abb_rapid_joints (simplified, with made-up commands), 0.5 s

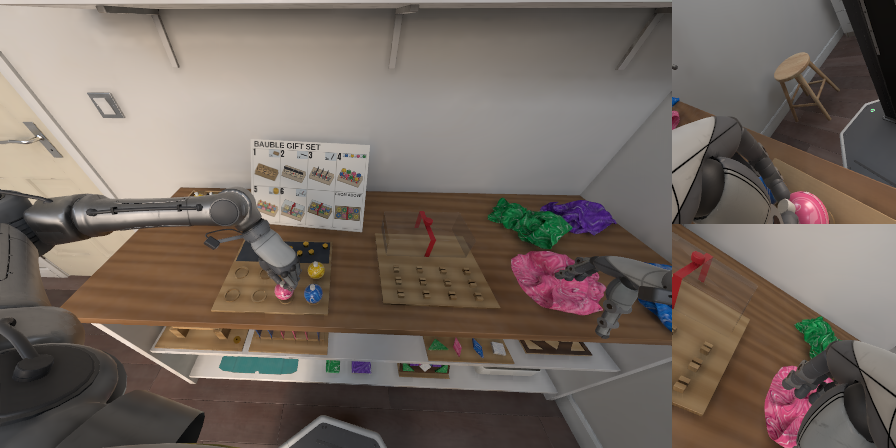R joints 52 108 -59 125 -106 45 -134, 478 -400 958, 0 0 -100, 100 0 0, 104, tips 9 -10 133, 25 112 135, 6 113 135, -11 113 131. L joints 46 79 -54 134 110 -59 -53, 418 231 868, 0 0 -100, 31 95 0, 2, tips 17 -37 123, 19 -63 124, 7 -47 80, -11 -44 71. Torso joints 668. Base. Head 14 42. Camera 135 20 1373, 72 18 -67, 24 -97 0
T_ROB_R: MoveAbsJ [51.5,107.7,-58.7,124.7,-105.9,45.0,-134.2], v10, fine, tool0;
T_ROB_R: g_MoveTo 103.7;
T_ROB_R: Set_thumb [8.8,-10.0,133.1];
T_ROB_R: Set_index [24.9,112.3,134.9];
T_ROB_R: Set_middle [6.5,112.7,135.3];
T_ROB_R: Set_ring [-11.4,113.1,131.3];
T_ROB_L: MoveAbsJ [46.3,79.4,-53.6,134.2,109.8,-59.2,-52.6], v10, fine, tool0;
T_ROB_L: g_MoveTo 1.7;
T_ROB_L: Set_thumb [17.4,-37.1,122.6];
T_ROB_L: Set_index [18.9,-63.4,124.2];
T_ROB_L: Set_middle [7.1,-46.7,79.8];
T_ROB_L: Set_ring [-10.7,-43.6,71.1];
Set_torso [667.7];
Set_base [0.0,0.0,0.0];
Set_head [14.0,42.0];

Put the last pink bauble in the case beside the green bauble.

T_ROB_R: Set_thumb [8.8,-9.9,133.1];
T_ROB_R: Set_index [24.9,112.2,134.9];
T_ROB_R: Set_ring [-11.4,113.0,131.4];
T_ROB_L: MoveAbsJ [45.8,87.4,-49.1,128.8,114.5,-55.0,-45.9], v200, fine, tool0;
T_ROB_L: g_MoveTo 0.0;
T_ROB_L: Set_thumb [18.4,-46.1,119.5];
T_ROB_L: Set_index [19.9,-55.3,120.7];
T_ROB_L: Set_middle [7.2,-46.7,73.7];
T_ROB_L: Set_ring [-10.6,-43.6,65.8];
Set_base [0.0,-0.1,0.0];
